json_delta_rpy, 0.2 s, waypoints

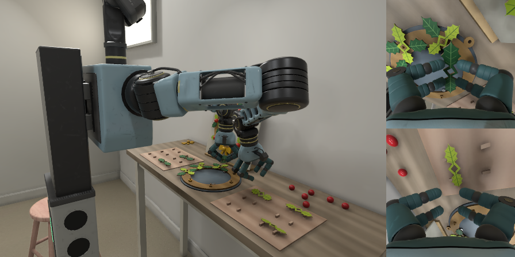R 444 -234 48, 23 -5 -97, -94 26 -24, 26, tips 19 -21 109, 19 21 109, -19 21 109, -19 -21 109. L 458 -57 49, -1 1 -100, 68 -73 -2, 17, tips 19 16 108, 19 -16 108, -19 -16 109, -19 16 108. Base. Camera -178 -749 397, 56 80 -22, 82 -57 1

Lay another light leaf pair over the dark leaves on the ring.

{"right": {"position": {"x": -6.1, "y": -37.8, "z": -15.8}, "rotation": {"roll": -1.1, "pitch": -2.1, "yaw": 14.0}, "thumb": {"thumb_x": 0.0, "thumb_y": 0.8, "thumb_z": -0.1}, "index": {"index_x": 0.0, "index_y": -0.1, "index_z": 0.1}, "middle": {"middle_x": 0.0, "middle_y": 0.7, "middle_z": -0.1}, "ring": {"ring_x": 0.0, "ring_y": 0.4, "ring_z": -0.1}}, "left": {"position": {"x": 17.0, "y": -45.2, "z": -16.7}, "rotation": {"roll": -0.7, "pitch": -0.7, "yaw": -10.5}, "grip": 0.01, "thumb": {"thumb_x": 0.0, "thumb_y": -1.6, "thumb_z": -1.2}, "index": {"index_x": 0.0, "index_y": 2.4, "index_z": -1.4}, "middle": {"middle_x": 0.0, "middle_y": 2.3, "middle_z": -1.6}, "ring": {"ring_x": 0.0, "ring_y": -2.7, "ring_z": -1.1}}, "base": {"forward": 0.0, "left": 0.1, "turn_left": 0.0}}
